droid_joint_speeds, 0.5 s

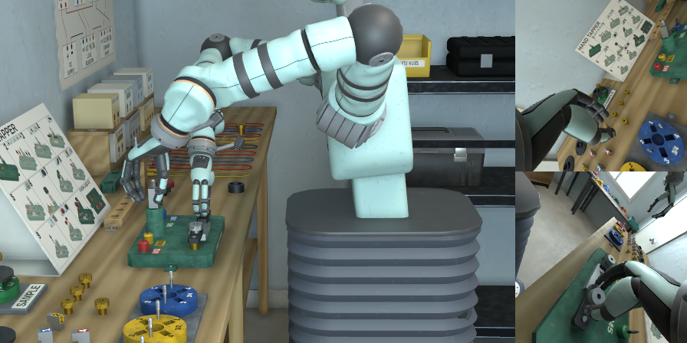R joints 97 43 -97 118 82 -36 29, 358 38 66, 0 0 -100, 10 100 0, 38, tips 13 14 105, 20 65 105, 5 65 105. L joints 37 129 -46 114 148 -39 -17, 397 452 217, 0 0 -100, -94 34 0, 19, tips 13 -23 105, 20 -55 105, 5 -55 105. Torso joints 255. Base. Camera 133 1800 617, 6 -96 -26, -100 -6 -1

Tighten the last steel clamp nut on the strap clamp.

[0.00, 0.00, 0.00, 0.00, 0.00, 0.00, 0.00, 0.66, -0.001, 0.015, 0.000, -0.001, -0.014, 0.000, 0.000, -0.011, 0.000, 0.00, 0.00, 0.00, 0.00, 0.00, 0.00, 0.00, 0.76, 0.000, 0.000, 0.000, 0.000, 0.000, 0.000, 0.000, 0.000, 0.000, 0.000, 0.000, 0.000, 0.000]
